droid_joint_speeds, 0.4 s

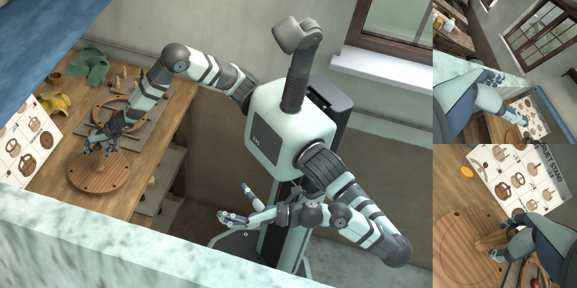R joints 131 9 -9 104 18 5 29, 531 -384 114, -1 -1 -100, 70 -71 0, 48, tips 12 9 104, 20 70 105, 5 70 105, -8 33 55. L joints 151 103 64 141 36 0 33, 420 217 446, 34 -93 11, -92 -31 25, 81, tips 13 10 103, 18 -89 104, 3 -89 105, -11 -90 102. Torso joints 756. Base. Camera 1026 869 1553, -44 -54 -72, -83 55 9

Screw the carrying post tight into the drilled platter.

[0.04, 0.59, -0.51, -0.24, -1.67, -0.27, -2.48, 0.40, 0.000, 0.000, 0.000, 0.000, 0.000, 0.000, 0.000, 0.000, 0.000, 0.000, 0.000, 0.000, 0.00, 0.00, 0.00, 0.00, 0.00, 0.00, 0.00, 0.00, 0.000, 0.000, 0.000, 0.000, 0.000, 0.000, 0.000, 0.000, 0.000, 0.000, 0.000, 0.000, 0.000, 0.000, 0.000, 0.000]
